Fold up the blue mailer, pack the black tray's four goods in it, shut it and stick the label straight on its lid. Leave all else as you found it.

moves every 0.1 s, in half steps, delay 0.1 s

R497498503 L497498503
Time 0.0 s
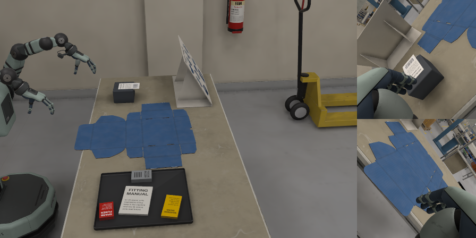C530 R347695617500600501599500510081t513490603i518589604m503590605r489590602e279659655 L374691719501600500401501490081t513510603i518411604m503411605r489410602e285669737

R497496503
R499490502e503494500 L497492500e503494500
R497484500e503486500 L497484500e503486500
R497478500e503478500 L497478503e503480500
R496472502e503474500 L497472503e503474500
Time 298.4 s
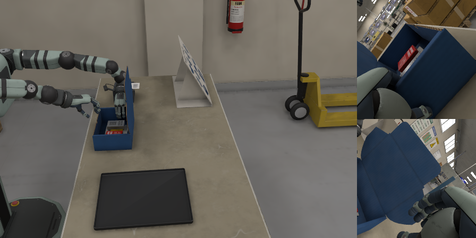C530 R410679591535592519580461545026t513520605i518559606m504559606r489559602e318625533 L423729666501598483494517598003t513471604i516455605m506455605r490454602e358669702

R535418555509522495500
R544434562514518499500
R553452567520512501500
R559462567523510503500 Lt505469484m498511494
R559464567525510505500
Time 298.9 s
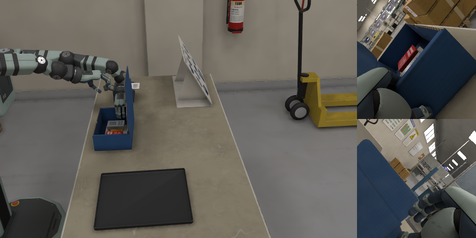C530 R423660607539589525586455525026t513520605i518559606m504559606r489559602e325613548 L423729666501599483494517598003t513471604i516455605m505455605r490454602e358669702

R558466568525510505500
R558468568523510503500 L496512502m503507497
R558474565523508503500
R551484560520508504500
R534512538513506503500 Li500518491m502510495
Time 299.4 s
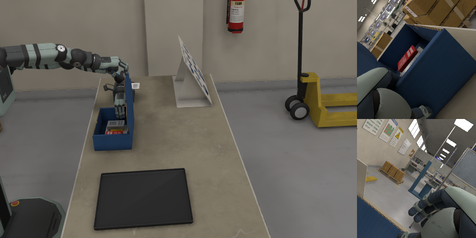C530 R439652625538583541589456507026t513520605i518559606m504559606r489559602e338613565 L423729667501599483495517598003t513471604i516455605m503454605r490454602e358668702

R513538516507502501500
R503552503
R501550498
R498530499 Lt504470485m500511494
hold
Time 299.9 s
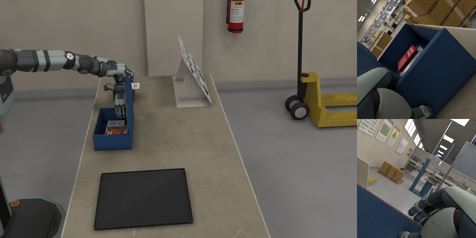C530 R442662629538582544590457504026t513520605i518559606m504559606r489559602e345618569 L424729667501599483495517598003t513471604i517455605m504454605r490454602e358668702

R499500502
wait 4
R500498503
hold
hold
hold
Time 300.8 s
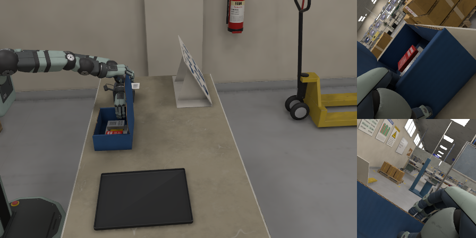C530 R443662629538582544590456504026t513520605i518559606m504559606r489559602e345618569 L424729667501598483495517598003t513471604i517455605m505455605r490454602e358668702

Rt500504500i500495500m500496500r500496500
Rt500506500i500494500m500494500r500495500
Rt500506500i500494500m500494500r500495500
Rt500506500i500493500m500494500r500495500
Rt500506500i500494500m500494500r500495500
Rt500506500i500493500m500494500r500495500
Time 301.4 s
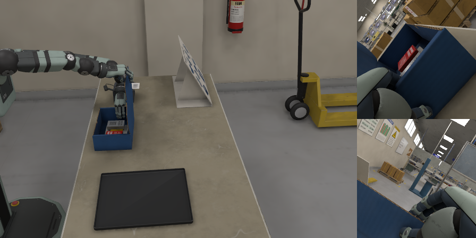C530 R443662629538582544590456504011t513527605i518551606m504551606r489552602e345618569 L424729667501598483495517598003t513471604i517455605m505455605r490454602e358668702

Rt500506500i500493500m500494500r500495500
Rt500506499i500494499m500494499r500495500
Rt500506498i499495498m500498499r500494500
Rt501517493i499489495m500497498r500493500
Rt503526487i498485493m500495497
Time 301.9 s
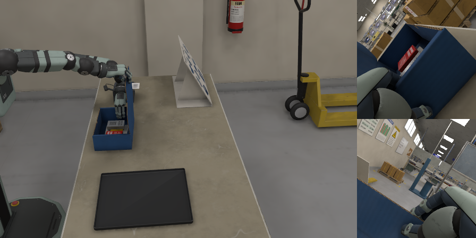C530 R442662629538582544590456504001t513531605i518545606m504544605r489544603e345618569 L424729667501598483495517598003t513471604i517455605m505455605r490454602e358668702

Rt503528486i498483492m500494496
Ri497483492m500494496r501494497
hold
R493498499500500490500m501494497
R483500499502500476500
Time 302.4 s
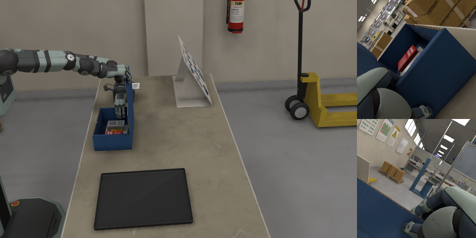C530 R442663629538581544590456504000t513533604i517544605m503543604r489541603e345618569 L424729667501598483495517598003t513471604i517455605m505455605r490454602e358668702

R476502498502500466500
R476504498502500463500
R477506499501500462500e508524475
R476508501501500462500
R476510501503500461500
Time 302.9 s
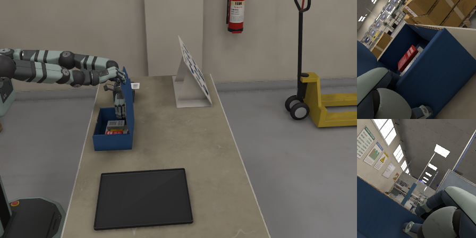C530 R437663629562565544571430504000t513533604i517545606m504543604r489540602e344621562 L424729667501598483495517598003t513471604i517455605m505455605r490454602e358668702

R475512502503498461500
R472516503502498463500 Lt503470486i499517492m500512494r500506497
R469522503503500461500t501527486i499480491m500495497e546558520
R471534504503500461500e561588524 L494514501m498513493
R473548504502498463500e564614526 Lt503470485i498515493m497515491
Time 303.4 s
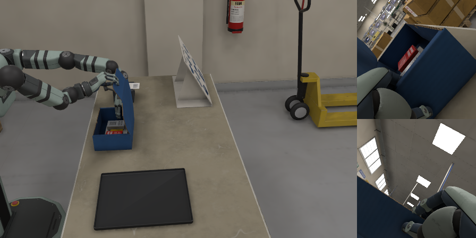C530 R429666629580538546542409502000t514534604i517547606m504543604r489540602e350629561 L424729666502599483494517598003t513471604i518455605m508455605r489454601e358669702

R478560508501498467500t501525488e550640505
R484568507502500473500m500493496r502493497e528662476 Lm498513493
R495570506502500478500t502522489m500491496r503491496e508652478 Lm501509495e501508498
R509568505501500483500t503524488i499483492m501492496r503489495e501622498
R511544506500498497500t503526487i499487494e494568492
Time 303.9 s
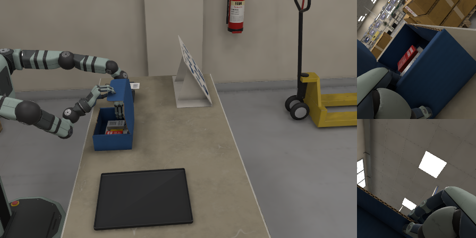C530 R425678628588515545517401500000t511532605i517542605m502545605r489545604e359664560 L423729666502599483495517598003t512471604i518455605m504455605r489454601e358669702

R502510507496498520500 Li498516492m500512493
R501484506496498536500
R505472507497498542500
R509466508497496542500 L494514501m498513493
R512464507497496542500
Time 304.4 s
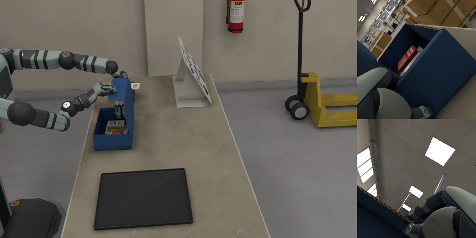C530 R427675628583533545536407501000t511533604i519542605m504544604r488545604e356661553 L423729666501599483494517598003t512471604i518455605m506455605r489454601e358669702

R512470505497498532500t505527486m499494497r503489494e470426480 Lm498514492
R505484504499500517500 Lt504470485m497515491
Lm498514492
Rr500492495 Lt505470485m500510494
hold
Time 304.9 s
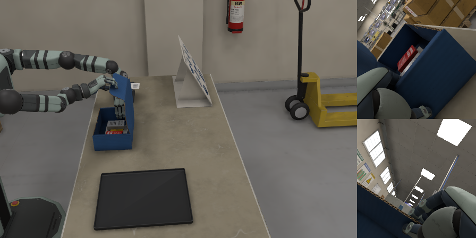C530 R428670628575548545553415502000t512533604i519542605m503543604r491543603e350646548 L423729666501599483495517598003t512471604i518455605m503455605r489454601e358669703

Rt502514495i498493497m501497499r500496498 Lt502484494i500509496m501505497r501503499
Rt501500500i500499500m501500500r502499500 Lt500501500i500501500m501501500r500501500
Rt500499500i500501500m500501500r502500500 Li500499500m501500500r500499500
Rr501500500 Lm501499500
R499502504t500500499i500501500m499501500r501501500 Lt500499500i499499500m501499500r500499500
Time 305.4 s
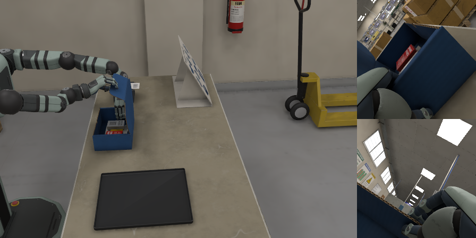C530 R429670628575548545553415502001t512531605i519544606m503545605r490544603e350646547 L423731666501599483494517598007t512474604i518454605m502454605r489453602e358669702

Rt500499500i500501500m500501500 Lt500500499i500499500m501499500r500498500
Rt500496500i501505500m500505500r500505500 Lt500504500i500495500m500495500r500494500
Rt500492500i500511499m500509500r500515500 Lt500508500i500489499m500488499r500491500
Rt501490500i500516499m500510500r499515500 Lt501510501i500488500m500487500r500490500
Rt501490500i499513499m500511500r499508499 Lt501506500m500491500r500492501
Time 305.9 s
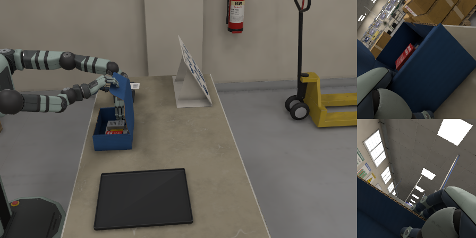C530 R429671629575548545553415502014t512525604i519552605m503552605r491554603e350646548 L423731666501599483494517598020t512478604i518446605m503445605r489446602e358669703

Rt500494500i499507500r499504499 Lt500502500
Ri499501501
Rt500499500
hold
Rm501500501
hold
R487488500 L494480501
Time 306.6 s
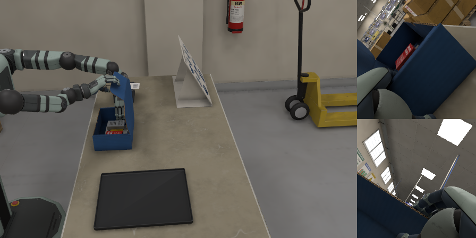C530 R429670629575548545553415502030t513518604i518560606m503561605r490561602e350646548 L423731666501599483494517598030t512482604i518440605m503439605r489440602e358669703

R472470500500500503500 L494446501
R458458494498500506500 L494420501e499456504
R452456486495498509500 L493414502e498454499
R454476468488496511500 L489418504498494499500e495460512
R465506445480492515500 L482424509497486500500e486466551
